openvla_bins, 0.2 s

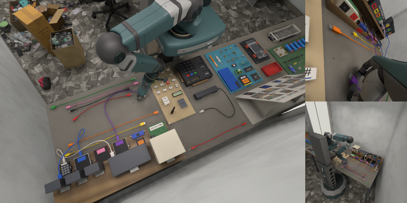R -74 -43 976, -27 23 93, -50 80 -34, 5, tips 18 32 106, 19 59 108, 6 45 64. Base. Camera 1690, 3 -38 -93

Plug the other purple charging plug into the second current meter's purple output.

129 133 126 117 152 142 3 128 128 128 128 128 128 128 128 128 128 128 128
